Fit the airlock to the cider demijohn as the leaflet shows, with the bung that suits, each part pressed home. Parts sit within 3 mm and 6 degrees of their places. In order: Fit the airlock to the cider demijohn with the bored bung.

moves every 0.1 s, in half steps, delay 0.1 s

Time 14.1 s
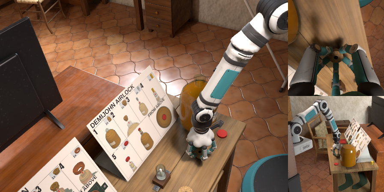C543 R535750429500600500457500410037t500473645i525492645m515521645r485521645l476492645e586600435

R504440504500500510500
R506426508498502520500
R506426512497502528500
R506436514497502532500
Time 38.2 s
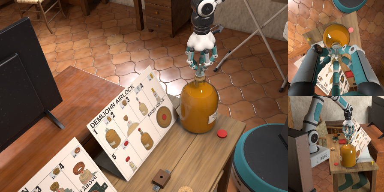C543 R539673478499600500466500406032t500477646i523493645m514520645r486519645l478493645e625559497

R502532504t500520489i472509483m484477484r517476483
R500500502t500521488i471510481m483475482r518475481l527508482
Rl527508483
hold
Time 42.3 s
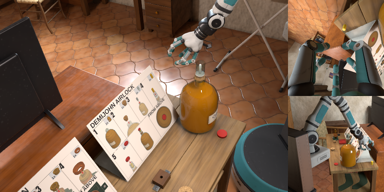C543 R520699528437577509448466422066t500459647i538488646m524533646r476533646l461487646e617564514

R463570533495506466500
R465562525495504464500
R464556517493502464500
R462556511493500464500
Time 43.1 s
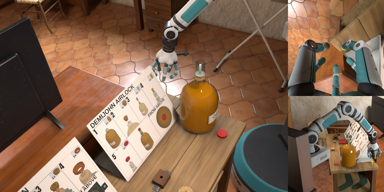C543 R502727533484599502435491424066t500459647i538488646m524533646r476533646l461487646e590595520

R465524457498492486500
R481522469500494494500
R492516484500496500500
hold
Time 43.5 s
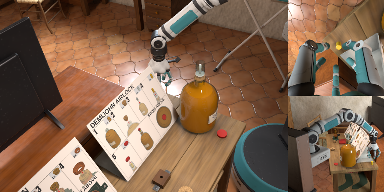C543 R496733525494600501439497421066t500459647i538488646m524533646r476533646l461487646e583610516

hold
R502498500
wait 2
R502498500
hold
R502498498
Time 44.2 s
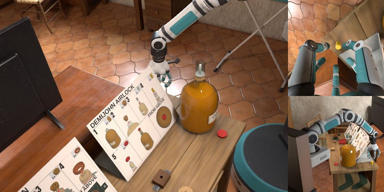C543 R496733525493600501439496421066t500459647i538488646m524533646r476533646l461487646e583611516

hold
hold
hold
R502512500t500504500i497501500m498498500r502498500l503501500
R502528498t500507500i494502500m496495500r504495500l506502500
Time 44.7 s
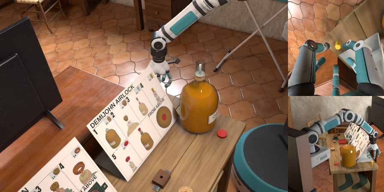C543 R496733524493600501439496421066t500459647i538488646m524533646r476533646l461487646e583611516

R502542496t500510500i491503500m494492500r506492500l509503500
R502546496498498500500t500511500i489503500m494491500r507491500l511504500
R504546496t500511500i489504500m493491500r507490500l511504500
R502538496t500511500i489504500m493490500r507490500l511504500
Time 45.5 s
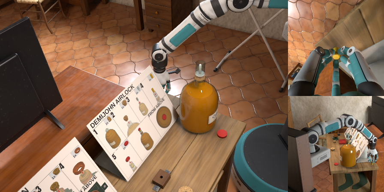C543 R496748523493600500440496420022t500482647i518494647m511516647r489515647l482494647e581623515

Rt500505497i494502496m496495496r504494496l506502496
Rt500509495i488504493m493490493r508490493l512503493
Rt500511494i486505491m491488491r510487491l514504491
Ri486504492m492488492r509488492l513504492
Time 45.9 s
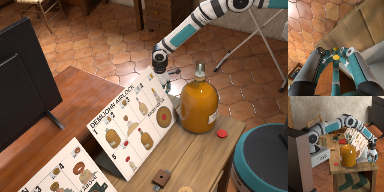C543 R496749523493600500440496420018t500484646i516495646m510514646r490514646l484495646e581623515

R500494500i487504493
R500480500
R502460502500502502500r509489493
R504434510502502510500
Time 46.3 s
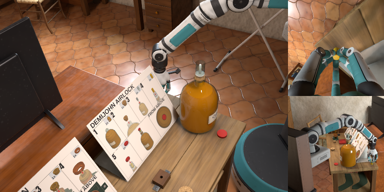C543 R496747523493600500440496420017t500484646i516495646m510514645r490513646l485495645e581622515

R506414518502502518500
R510410516501502526500
R514416512503502532500
R518424504505502536500
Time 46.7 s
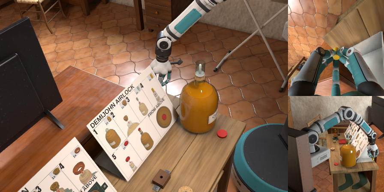C543 R496731526481598501439489421017t500484646i516495646m510514645r490513646l485496645e586603516

R520430497505500536500
R524434491505498536500
R526432489505498536500r509489492l512503494
R531426481503498536500
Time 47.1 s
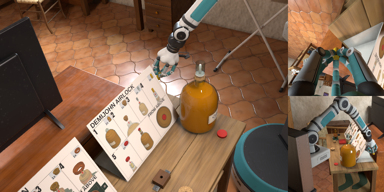C543 R500715525455589505444476421017t500484646i516495646m510513645r490513646l485496645e596584515

R535420475503496534500
R541414467503494524500
R545410459502494514500
R545410453500492506500
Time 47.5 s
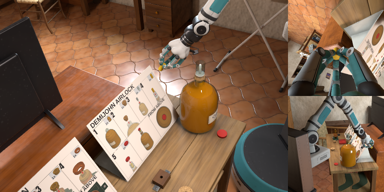C543 R506698520435576506453466418017t500484646i516495646m510513645r490513646l485495646e609570512

R547414449498490500500
R547416447498490492500
R545420445498490482500i486505492m492489493l512502493
R541428447501490472500
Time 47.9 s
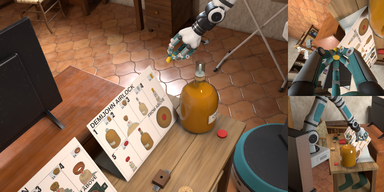C543 R516679509434575501459465416017t500484646i516495646m510513645r490513646l485495646e627557507

R535438449501490466500
R531446455501490464500
R529452461501490462500
R529454463503492460500
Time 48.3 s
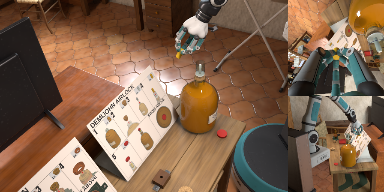C543 R525666498452588498458475413017t500484646i516495646m510514646r490513646l485495646e638552505

R529456461503492460500
R529456459503490462500
R531456457503490464500
R533456455505490470500t500511494i487506492l511503494
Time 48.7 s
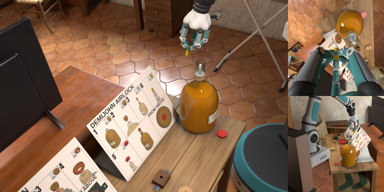C543 R532657489478598497459488409017t500484646i516495646m510514646r490513646l485495646e637553503

R533460457505488476500
R527470463502490484500
R521482475500494492500
R512492488500496496500
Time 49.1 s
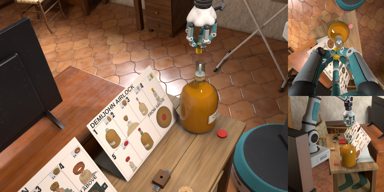C543 R538649479495600499465498406017t500484646i516495646m510514646r490513646l485495646e636553500

hold
hold
hold
hold
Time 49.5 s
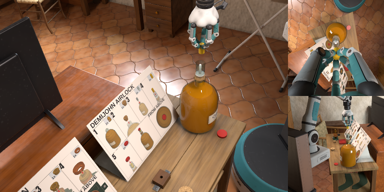C543 R540648478497600500467499406017t500484646i516495646m510514646r490513646l485495646e636553500

hold
R502498504
hold
R502498504
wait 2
R502512504500500502500
R502528504
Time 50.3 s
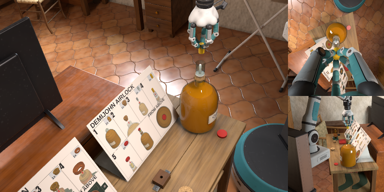C543 R540648478497600500467498406017t500484646i516495646m510514646r490513646l485495646e636553500

R502542506500500504500
R502550506
R504548504500502504500
R504542504t501511494i486505492r510489491l510503494
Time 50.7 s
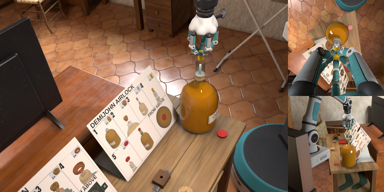C543 R540658479495600500467498406017t500484646i516495646m510514646r490513646l485495646e634554499

R504532504
R502524504
R502520502
R502516502
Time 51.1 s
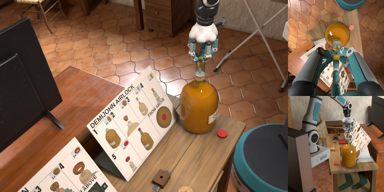C543 R540665479494600500466498406017t500484646i516495646m510514646r491513646l485496645e632555499

R502508502
hold
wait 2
Rt500506497i493503496m496494497r505494496l505501498
Rt500499500i499500500m500499500r500499500l501500500
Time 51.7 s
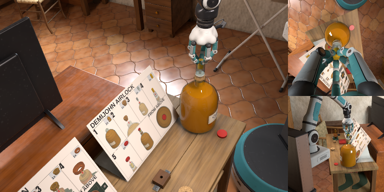C543 R540667479494600500466498406017t500484646i516495646m510514646r491513646l485495645e631556499

Ri501500500m500501500r500501500l499500500
Rm500501500
Rt500500499i501500499m500501499r500501499l499500499
Rt500499499m501501499
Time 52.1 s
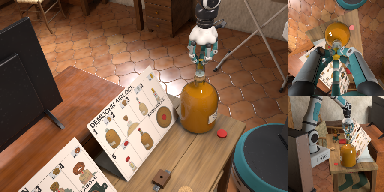C543 R540667479494600500466498406021t500483646i518495646m511515646r490515646l484495646e631556499

Rt500494500i505498500m503504500r497504500l495498500
Rt500490500i508497500m506508500r494507500l491497500
Rt500488501i511496501m507509501r493509501l488496501
Rt500490501i510497501m506508501r494509501l489496501
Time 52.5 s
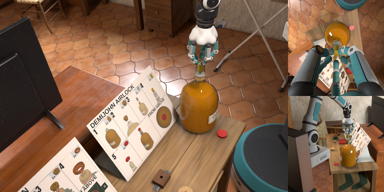C543 R540667479494600500466498406030t500477646i522493646m514519646r487518646l480494645e631556499

hold
Rr498503500
hold
hold
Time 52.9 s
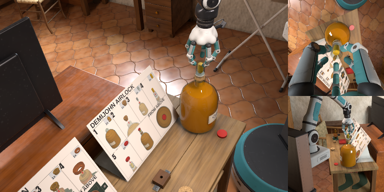C543 R540667479494600500466498406050t500467647i531490647m520527647r481526647l469490646e631556499

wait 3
R502496502
R502494502
R500492502500498496500
R500488502500498494500
R502484504500500494500
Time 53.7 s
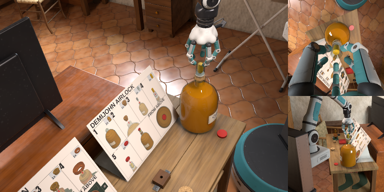C543 R540666479495600500466498406050t500467647i531490647m520527647r481526647l469490646e631556499

R502480504500500494500
R502482502500500494500
R502488502
hold
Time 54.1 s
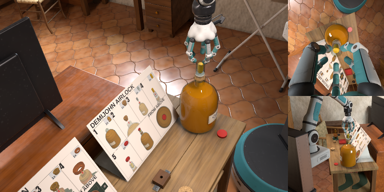C543 R540663479499600500467500406050t500467647i531490647m520527647r481526647l469490646e630556498

R502498502
hold
hold
R498504490
R495510476
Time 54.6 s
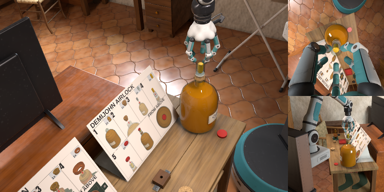C543 R540663478500600500467500406050t500467647i531490647m520527647r481526647l469490646e630556498

R495518470
R495522472
R496520484
R500518496
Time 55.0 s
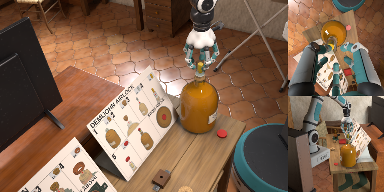C543 R538667472500600500467500406050t500467647i531490647m520527647r481526647l469490646e627558496

R502514502
R502508502
R498504496
R496504492
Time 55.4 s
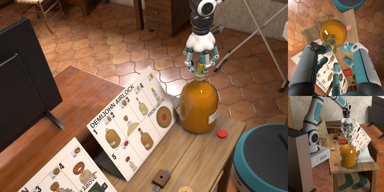C543 R538669472500600500467500406050t500467647i531490647m520527647r481526647l469490646e625559495

R494504492
R494502492
R496496494t500503499
R502486500
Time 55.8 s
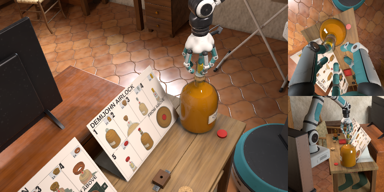C543 R536669470500600501466501406051t500466647i531490647m520527647r481526647l469490646e624560494

R508472514
R515466530498500500500
R525472549t500499500
R529480557
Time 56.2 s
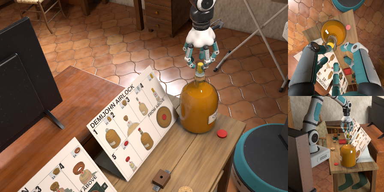C543 R538664473500600500467500406050t500468646i531490647m520527647r481526647l469490646e627558496

R519488541
R508494516
hold
hold
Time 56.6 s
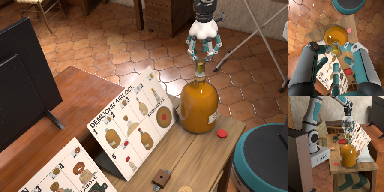C543 R541662480500600500467500406050t500467646i531490647m520527647r481526647l469490646e631555499

hold
R504482502500500502500t500498500i502499500m501502500r498502500l498499500
R504464498500498504500t500495500i505498500m503504500r496505500l494498500
R508444490498496512500t500492500i508497500m505507500r495507500l491497500
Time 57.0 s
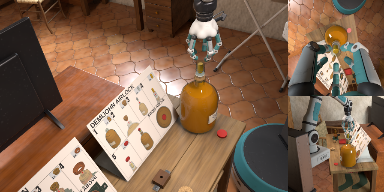C543 R541660479499600500467500406053t500465646i532490647m520528647r480527647l468490646e632555499

R513438478495492520500t500491500i510497500m506508500r494508500l490497500
R521454463493488524500t500493500
R523482453491486528500
R523510451491486530500
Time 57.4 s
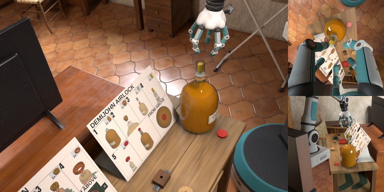C543 R544650473484599496474492404072t500456646i542487647m526535647r474535647l458486646e644551500

R523526455491486532500
R523536459489486532500
R523542463489486532500
R523548463489486532500
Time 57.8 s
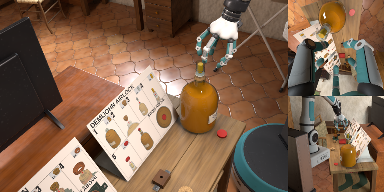C543 R548656462463592487487481403074t500455646i543486647m527536647r474536647l457486646e654548502

R523554461489484532500
R525566459489482530500
R527576455491482524500
R527584453496482516500
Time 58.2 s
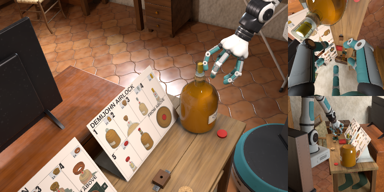C543 R552669453446580475505473404074t500455646i543486647m527536647r474536647l457486646e654548501

R527590453502482508500
R527594455504482504500
R525594459504482500500
R525594465508482494500
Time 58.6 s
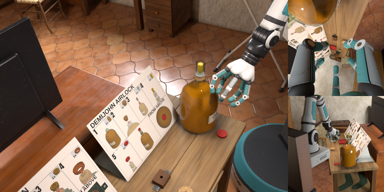C543 R557688442445578469519475405074t500455646i543486647m527536647r474536647l457486646e641553491

R525592471512484486500
R521584479517488480500
R518574484519490474500
R516566490521492473500
